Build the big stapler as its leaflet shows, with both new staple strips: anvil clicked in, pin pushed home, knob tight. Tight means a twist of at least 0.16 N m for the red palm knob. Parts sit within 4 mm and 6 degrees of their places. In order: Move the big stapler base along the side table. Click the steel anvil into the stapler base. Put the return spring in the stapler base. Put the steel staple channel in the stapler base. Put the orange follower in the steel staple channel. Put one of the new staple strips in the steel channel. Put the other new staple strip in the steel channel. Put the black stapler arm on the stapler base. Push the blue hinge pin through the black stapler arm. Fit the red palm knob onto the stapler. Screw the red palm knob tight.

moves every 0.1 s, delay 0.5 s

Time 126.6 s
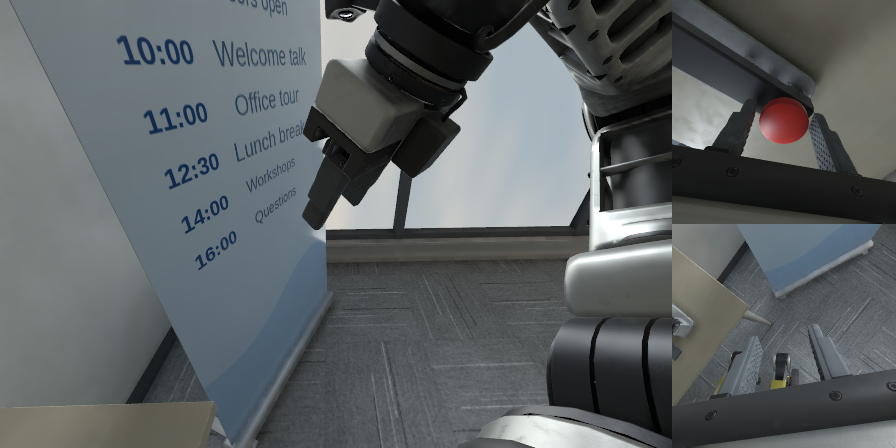C532 R497531310462588530562500578049e577509326 L373593255500600500410500456057e380527184

L500500500501446500500
L500501500500446500500e500499500
L500500500500446500500
L500499500500447500500
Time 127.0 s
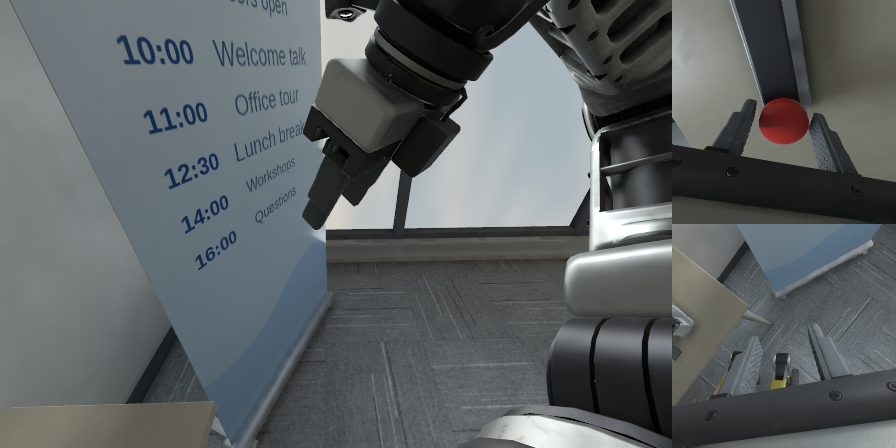C532 R497531310462588530562500578049e577509326 L373594254500600500478500402057e380526184

L500500499500447500500e501496499
L500500500501446500500
L500500501501446500500
L500500500500446500500
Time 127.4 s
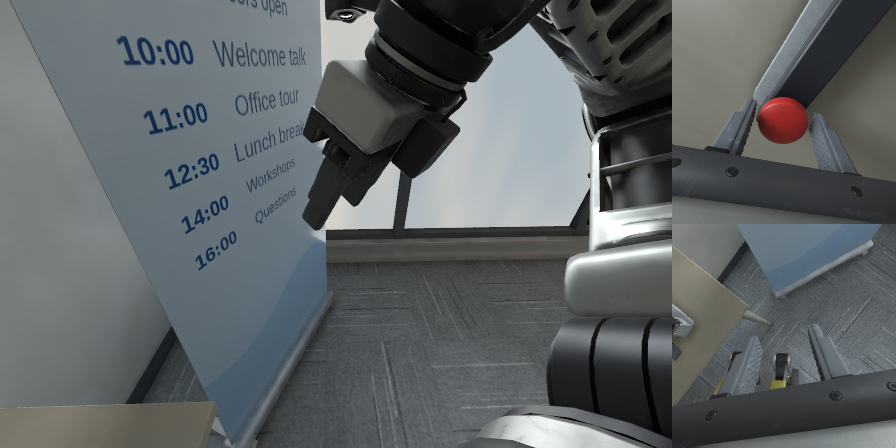C532 R497531310462588530562500578049e577509326 L373594254500600500547500412057e380526184

L500500500500446500500
L500500500500446500500e500497501
L500500500500446500500
L500500500500446500500
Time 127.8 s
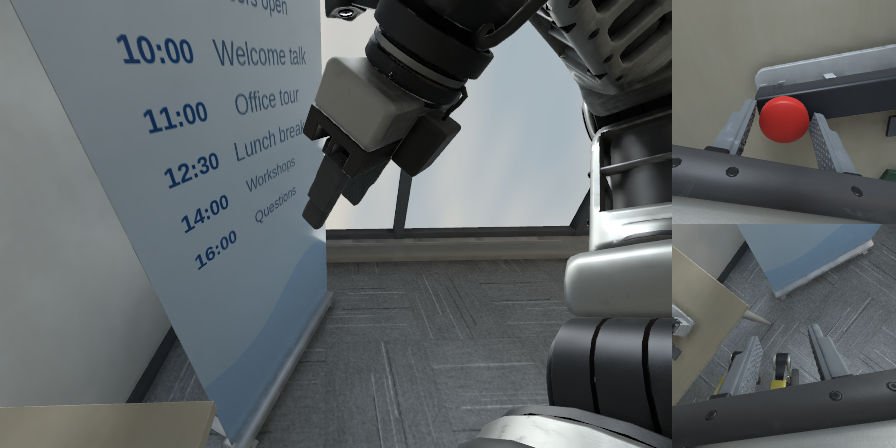C532 R497530310462588530562500578049e577509326 L373593254500600500596500473057e380525184

L500501500500447500500
L500500500500447500500e501496499
L500500500500446500500
L500499500500446500500
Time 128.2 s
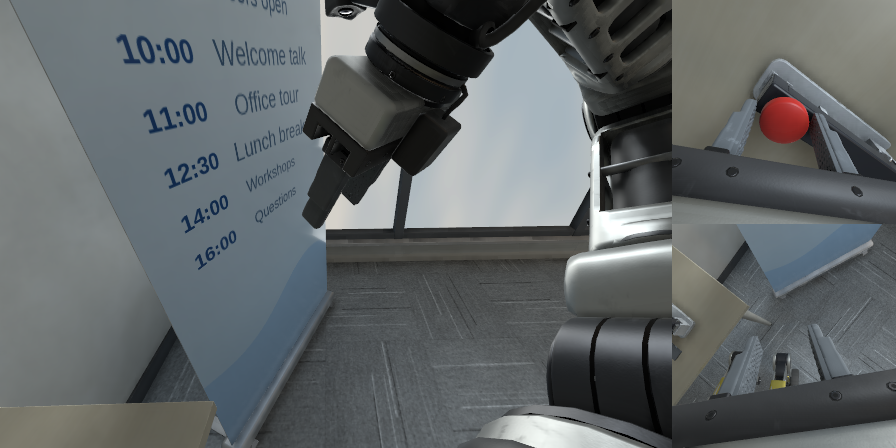C532 R497530310462588530562500578049e577509326 L373593254500600500586500552057e380525184

L500500500501446500500
L500500500501446500500
L500500500500446500500e500496501
L500500500500446500500
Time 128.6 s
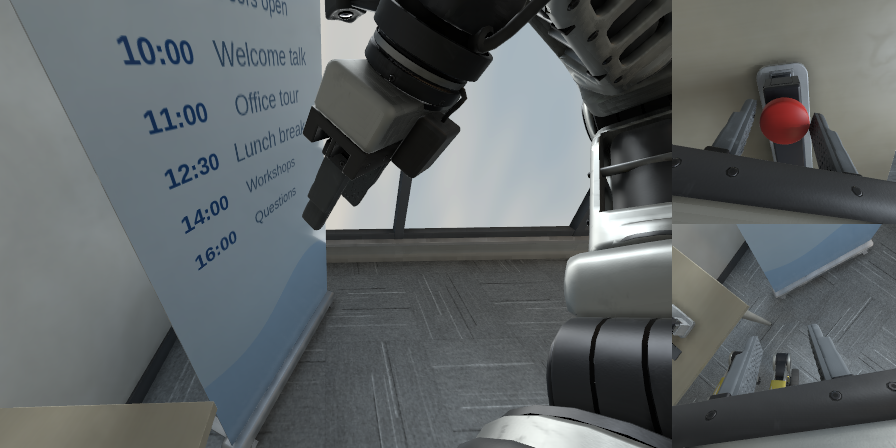C532 R497530310462588530562500578049e577509326 L373594254500600500522500598057e380524184

L500500500500450500500
L500500500500469499500
L500500500500489500500
hold
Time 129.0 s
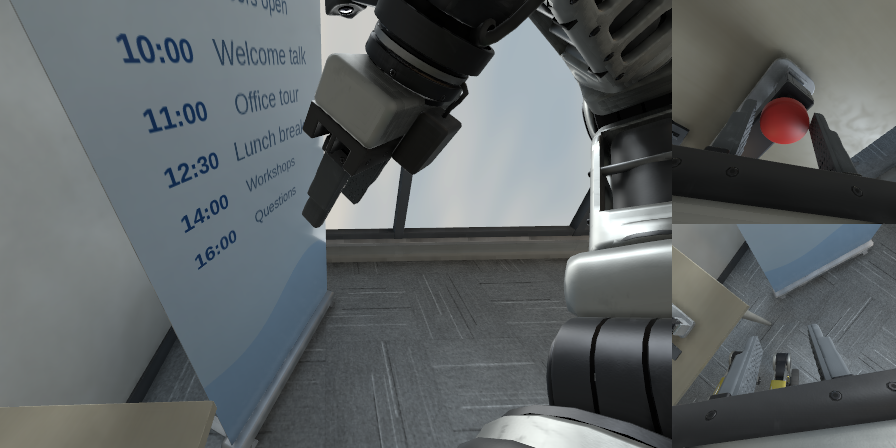C532 R497530310462588530562500578049e577508326 L373593255500600500444500583057e380524184

hold
L500500500500500500484
hold
hold
